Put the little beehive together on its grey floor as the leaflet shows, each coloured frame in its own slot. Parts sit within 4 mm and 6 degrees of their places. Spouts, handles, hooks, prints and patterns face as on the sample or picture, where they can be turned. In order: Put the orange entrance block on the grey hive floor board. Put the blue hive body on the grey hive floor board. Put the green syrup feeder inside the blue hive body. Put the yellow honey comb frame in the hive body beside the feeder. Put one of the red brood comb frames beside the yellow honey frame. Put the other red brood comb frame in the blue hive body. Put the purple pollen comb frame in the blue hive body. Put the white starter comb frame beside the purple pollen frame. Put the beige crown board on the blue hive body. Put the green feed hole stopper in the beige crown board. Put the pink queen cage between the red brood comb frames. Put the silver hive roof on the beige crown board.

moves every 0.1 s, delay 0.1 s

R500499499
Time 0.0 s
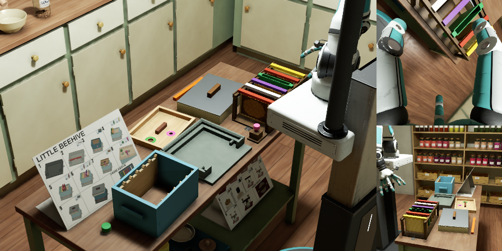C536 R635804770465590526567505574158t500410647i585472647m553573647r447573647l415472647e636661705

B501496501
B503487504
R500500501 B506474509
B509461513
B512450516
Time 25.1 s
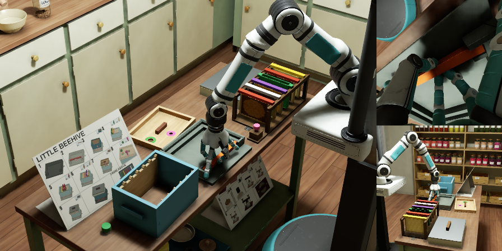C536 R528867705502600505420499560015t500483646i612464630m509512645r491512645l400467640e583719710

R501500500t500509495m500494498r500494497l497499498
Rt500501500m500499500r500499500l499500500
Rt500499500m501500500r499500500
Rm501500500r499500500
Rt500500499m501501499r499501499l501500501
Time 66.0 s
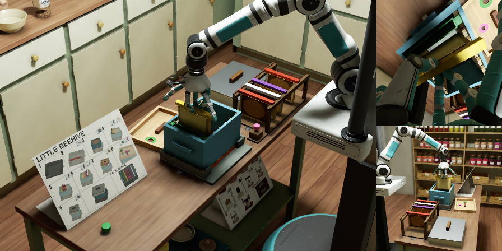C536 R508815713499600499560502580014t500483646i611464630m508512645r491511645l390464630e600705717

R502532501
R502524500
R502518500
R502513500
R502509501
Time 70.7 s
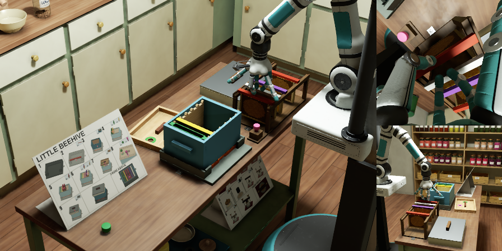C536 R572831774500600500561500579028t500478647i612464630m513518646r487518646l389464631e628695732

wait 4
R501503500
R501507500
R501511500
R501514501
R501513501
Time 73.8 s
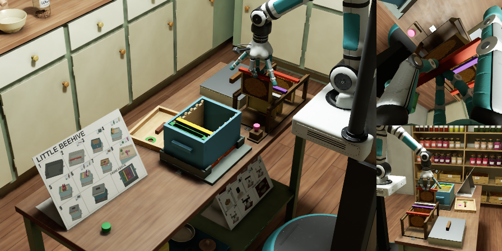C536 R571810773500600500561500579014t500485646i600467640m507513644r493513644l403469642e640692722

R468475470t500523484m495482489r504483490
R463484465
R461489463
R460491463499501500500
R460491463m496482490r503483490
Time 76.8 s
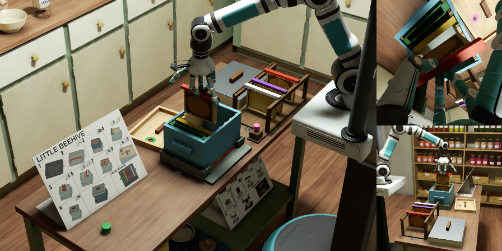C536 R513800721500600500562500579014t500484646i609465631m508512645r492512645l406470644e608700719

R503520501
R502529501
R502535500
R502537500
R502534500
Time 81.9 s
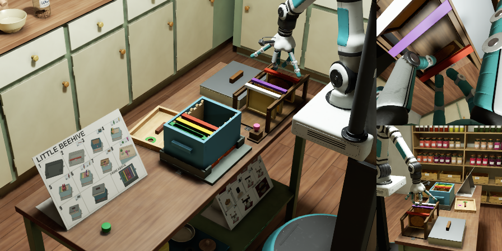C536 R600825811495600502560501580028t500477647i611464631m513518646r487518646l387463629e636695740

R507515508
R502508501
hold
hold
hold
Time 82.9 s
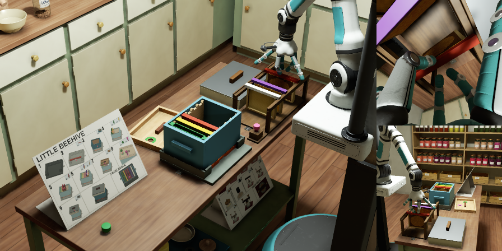C536 R604834816500600500561500579028t500477647i611464631m513518646r487518646l387463629e632699750

R501508500
R501504500
hold
hold
hold
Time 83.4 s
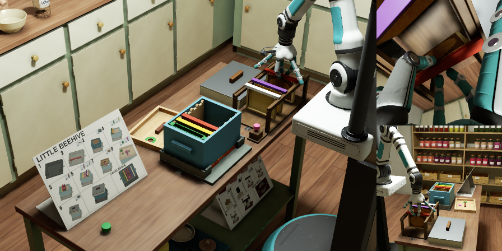C536 R604838816500600500561500579028t500477647i611464631m513518646r487518646l387463629e631700753

Rt500504499m498498500r502498500
Rt500506500m497496500r503496500
hold
Rt500505500m497496500r503496500
Rt500503498i501500499m499498499r501498499l501500501
Rt500511493i499501501m495492494r505492494l504501504
Rt500518488i496501503m491487490r509487490l506502505
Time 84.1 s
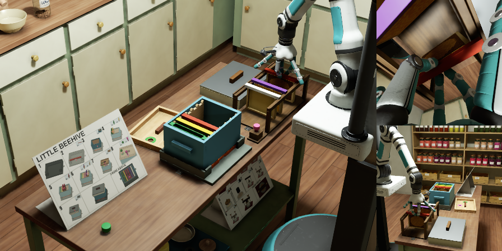C536 R604838816500600500561500579019t500483647i611464631m510514647r490514647l387463629e631700753

Rt500518488i494502505m491487490r509487490l506502505
R501495500t500521486i494502505m492485490r508485490l506502505
R501490500t500521486i496501503m493484490r507484490l506502505
R501480500l506502505
R501468499i498501501m493484490r507484490l506502504
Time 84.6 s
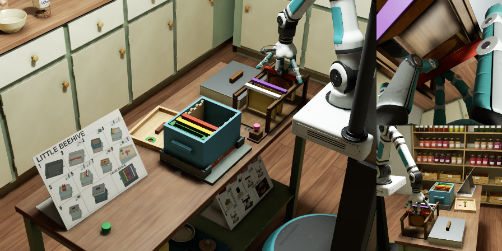C536 R604836816500600500561500579014t500485645i601467639m507513644r493513644l396466637e632700752

R500457499t500521485i498501501l506502504
R500453499i497501502m494483490r506483490l506502504
R500452499i495502503l506502504
R499451499
R493455491
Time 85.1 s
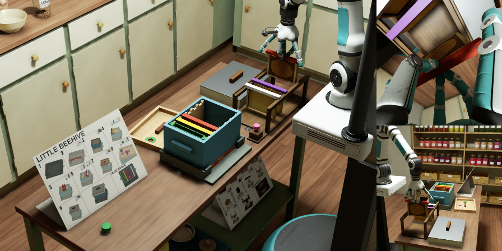C536 R604813816500600500561500579014t500484645i597469642m507513644r493513644l405469643e637695739

R482464480i497501501m495483490r505483490
R472475469
R466486463i497501501
R463493460t500522485i496501502
R463495460
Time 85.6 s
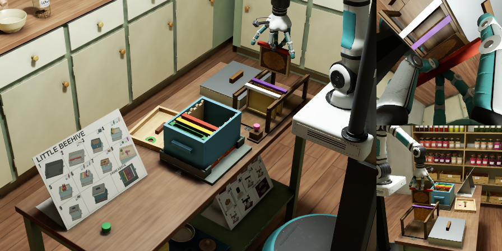C536 R590799802500600500561499579014t500484645i592470644m507512644r493512644l406470644e641692726

R463495460m496482490r504482490
R463495460
R463494460
R463494460
R463494460
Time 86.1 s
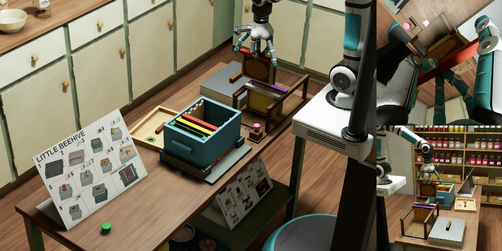C536 R570796781501600500561499579013t500484645i589471645m507512644r493512644l406470644e642692722

R463495460
R463495460m497482490r503482490
R463494461
R463494461
R463494460
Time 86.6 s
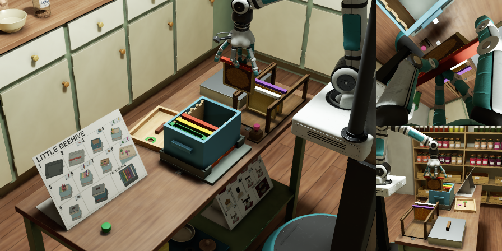C536 R549793760501600501561499579013t500484645i589471645m507512644r493512644l406470644e637692722

R463495460
R463495461499499500500m498482490r502482490
R463494461
R464495460
R468502464
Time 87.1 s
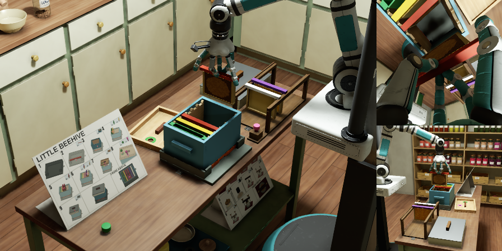C536 R529791739501600500560499580014t500484645i589471645m507512644r493512644l406470644e624695722

R476515472
R485521483m499482491r501482491
R494519493
R500511499
hold
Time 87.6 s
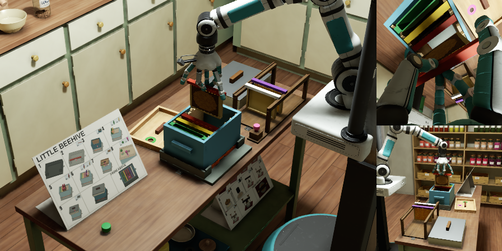C536 R519799728501600500561499580014t500484645i589471645m507512644r492512644l406470644e613698720

R502499500
R501498500500500501500
Rm500482491r500482491
hold
Ri509497494l495498496
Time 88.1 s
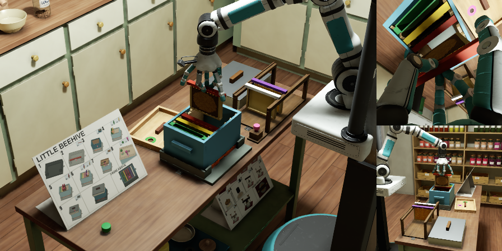C536 R519800728500600500561500580014t500484645i589471645m508512644r492512644l406470644e613698720

Ri511496493
Ri512496493l494498495
Ri512496492l492497494
Ri510497492l490497493
Ri508498493l490497492
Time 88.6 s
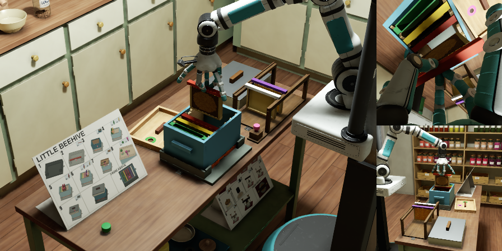C536 R519800728500600500561500580014t500484645i604466636m508512644r492512644l399467638e613698720

Ri507498494l491498493
hold
hold
hold
R502504500
R502511500
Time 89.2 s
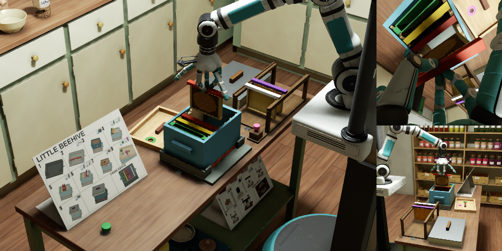C536 R519800728500600500560500580014t500484645i612464629m508512644r492512644l388464630e613698720

R502522500
R502532501
R502539501
R501540500
R502537500
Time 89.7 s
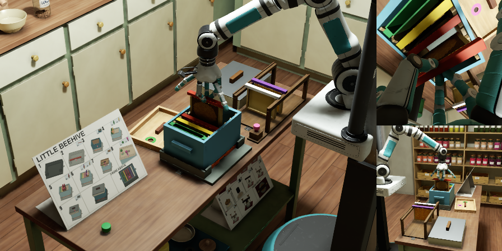C536 R519814728500600500560500580014t500484645i612464629m508512644r492512644l388464630e607701721

R502533500
R502525500
R502519500
R502513500
R501510500
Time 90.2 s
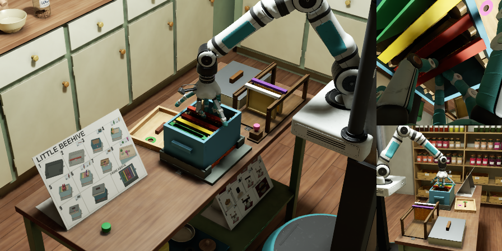C536 R519830728501600500561500580014t500484645i612464629m508512644r492512644l388464630e600705722

R501505500
hold
hold
R502499501t500517489m496489494r504489494
Rt500506497m500495498r500495498
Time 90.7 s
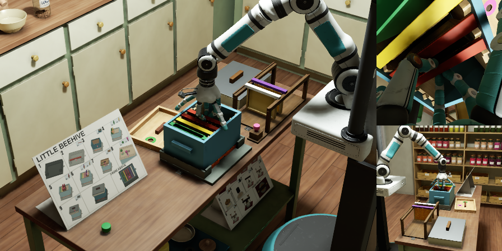C536 R519833728500600500560500580014t500484645i612464629m508512644r492512644l388464630e598706722

Rt500499500m501500500r499500500
R501499500m501500500r499500500
Rm501501500r499501500
Rt500500499
Rt500498500m502502500r498502500
hold
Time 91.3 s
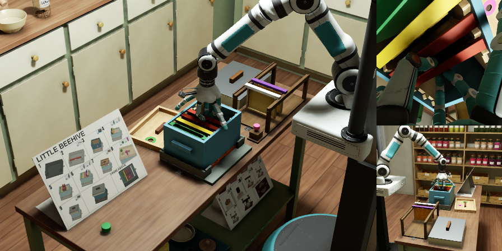C536 R519833728500600500560500580018t500482646i612464629m508514645r492514645l388464630e598706722

Rt500498500
Rm501500500r499500500
R501498500
R501493500
R502486501
R509476506501500503500m501501500r499501500
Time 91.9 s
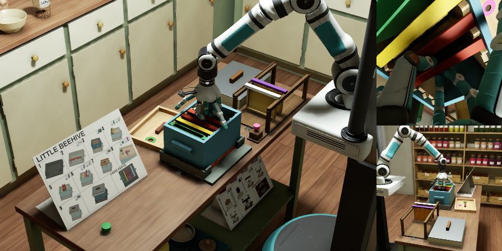C536 R519832728500600500560500580022t500479645i612464629m510515645r490515645l388464630e598706722

R517471514503500506500t500499501m502502501r498502501
R528474524505500510500m502503501r498503501l499499499
R536483533506500513500t500499501m502502501
R541492538507500515500r499502501
R542497539507500515500m501501501r499501501
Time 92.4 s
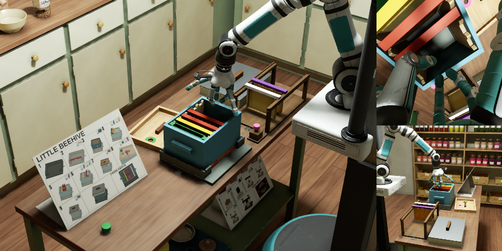C536 R531821740484598507560504580027t500478646i612464629m512517646r488517646l388464629e617697722

R542499539507500513500
R542500540506500510500
R542500540503500506500
R541500540
R540500541500501497500
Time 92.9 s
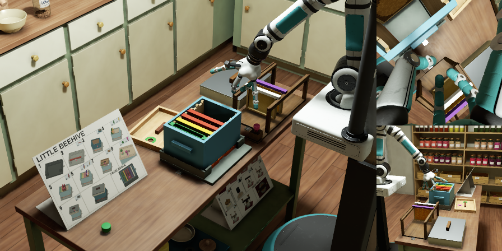C536 R553820761465593515559509580029t500478646i612464629m513518647r487518647l388463629e640692720

R540501541498501494500
R540501541496500490500
R539501542494500486500
R538503542493500484500
R537507540493500483500
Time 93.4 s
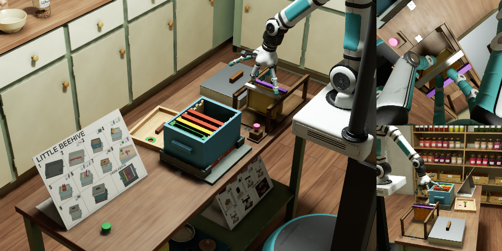C536 R574821782480598509560505580029t500478646i612464629m513518647r487518647l388463629e642692722

R533514534494500485500
R526520527495500488500
R516520517497501492500
R507516507
R503508502
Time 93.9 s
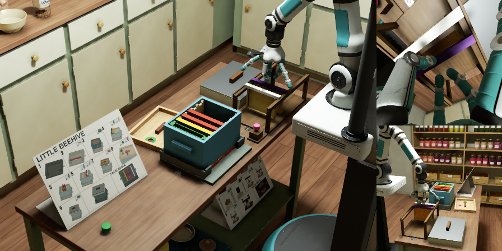C536 R588830795500600499561501579029t500478646i612464629m513518647r487518647l388463629e632695737

hold
hold
hold
R500503499
R500507499
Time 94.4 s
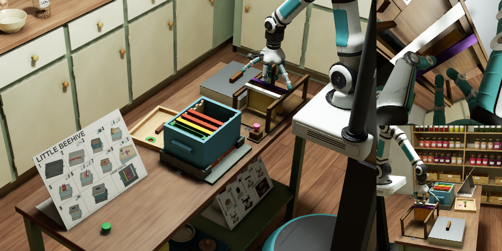C536 R588831795500600500561500579029t500478646i612464629m513518647r487518647l388463629e631696738

R501511500
R501513500
R501512499
R500509500
R501504500
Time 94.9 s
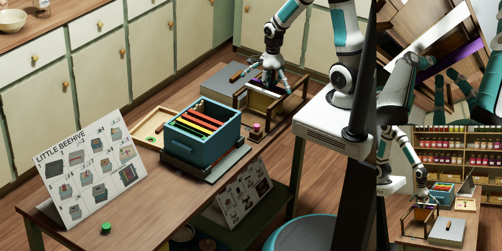C536 R588837795500600500561500579029t500478646i612464629m513518647r487518647l388463629e628697742

hold
hold
Rt500503500i501499500m498497500r502497500
Rt500505500m497496500r503496500
Rm497496500r503496500
Rt500505500m497496500r503496500
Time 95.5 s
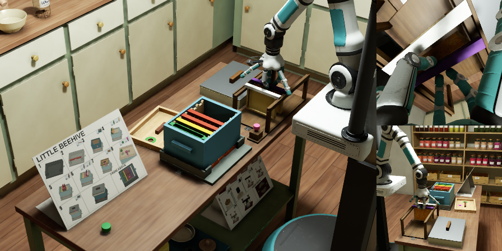C536 R588838795500600500561500579024t500480647i613463629m512516647r488516647l388463629e628697743

Rt500505497i499501501m497496497r503496497l501500501
R501500500t500513491i497501503m493490492r507490492l504501503
R501497500t500519486i494502505m490485488r510485488l506502505
R500490500t500519487i494502505m492486490r508486490l506502505
R500479500t500521487i494502505m493485491r507486491l506502505
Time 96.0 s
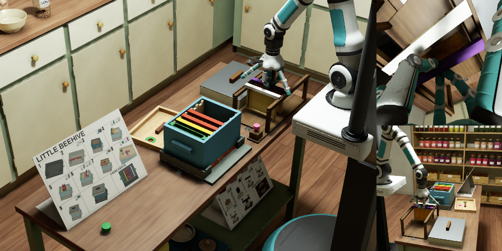C536 R588838795500600500561500579014t500484645i611464631m507513644r493513644l391464632e628697743

R501467500t500521486i494502505m493485490r507485490l506502505
R501458500i494502505m493484490l506502504
R501453500i494502504r506484490l506502504
R500451499i495502504m494484490l506502504
R499450498l506502504
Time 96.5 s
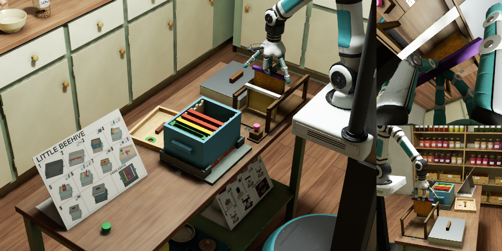C536 R588820795500600500561500579014t500484645i601467639m507513644r493513644l399467638e635694732

R492455491i496501502l507502504
R481463481i499500500m495484490r505484490l507502504
R471474471l506502503
R464485465i498501501m495483490
R461492462i495502503r505484491
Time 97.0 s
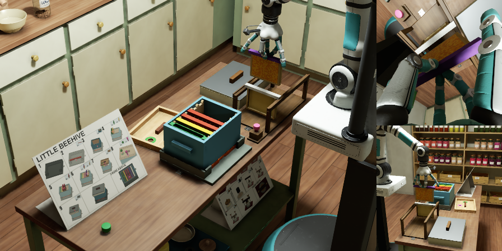C536 R580799788500600500561500579014t500484645i597468641m507512644r493512644l408470644e643692721

R461493462
R461493462
R461493462t500522485i498501501m496483490r504483490
R461492462
R462492462
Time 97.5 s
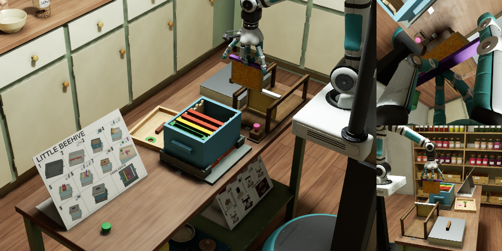C536 R558795768501600501561499579014t500484645i593470644m507512644r493512644l410470645e640692722

R462493462i499500500m497483490r503483490
R461493462
R461493462499499500500i498500500r503483491
R462493462
R466501466
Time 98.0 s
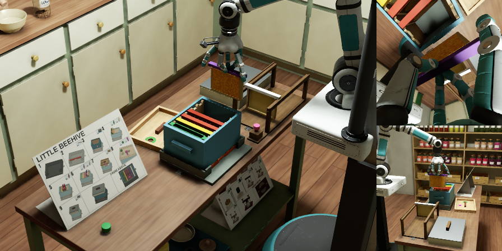C536 R537792747501600500561499579013t500484645i591471644m507512644r493512644l410470645e629694722

R473513474
R483520483i500500501m498483491r502483491
R494518492
R500511498
hold
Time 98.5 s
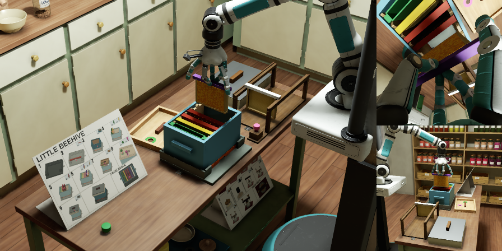C536 R524798735501600500560499580014t500484645i590470645m507512644r493512644l410470645e617697722

hold
hold
Rt500523484i507498495m499482491r501483491l489497493
Ri509497494l487496492
Ri510497494l487496492
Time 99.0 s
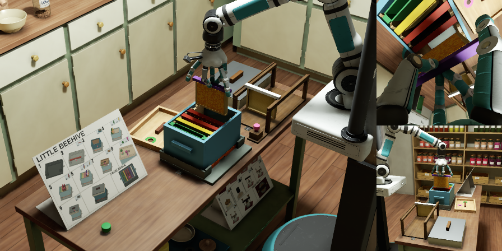C536 R524800735501600500560500580014t500484645i592470644m508512644r493512644l406469642e617697722

Ri511496492l488496491
Ri511497492l490497492
Ri509497493l492497493
Ri509497493
hold
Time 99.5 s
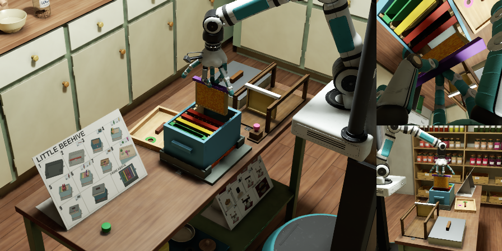C536 R524800735501600500560500580014t500484645i607465633m508512644r493512644l390464630e617697722

hold
R502504500
R502511501
R502522501
R502531500500501501500
